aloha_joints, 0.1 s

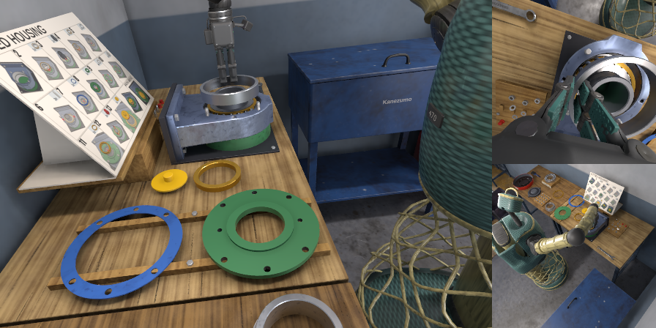R joints 150 41 26 115 -56 -62 30, 652 -288 1007, 0 0 -100, -19 98 0, 12. Torso joints 564. Base. Camera 481 559 1266, 14 -82 -55, -99 -11 -9
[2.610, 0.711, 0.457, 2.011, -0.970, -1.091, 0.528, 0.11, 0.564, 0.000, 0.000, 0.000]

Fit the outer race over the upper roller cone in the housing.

[2.586, 0.718, 0.452, 2.024, -0.995, -1.059, 0.543, 0.00, 0.565, 0.000, 0.000, 0.000]
